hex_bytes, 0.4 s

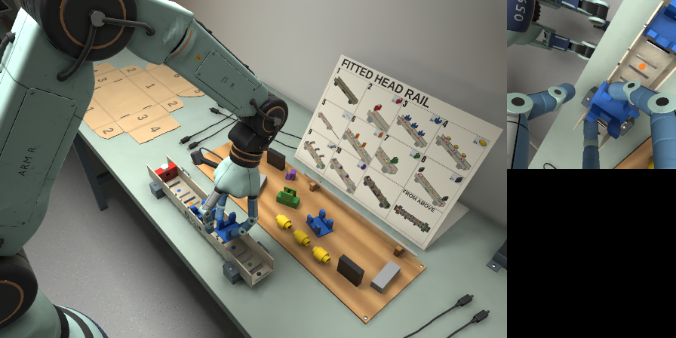R -77 639 536, -32 91 -27, 71 42 57, 43, tips 0 -29 147, 26 14 147, -27 15 147. Base. Camera 752, -1 67 74, 100 2 0

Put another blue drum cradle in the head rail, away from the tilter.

7F486088280580C7D9CC480080080080080080080D800800800800800
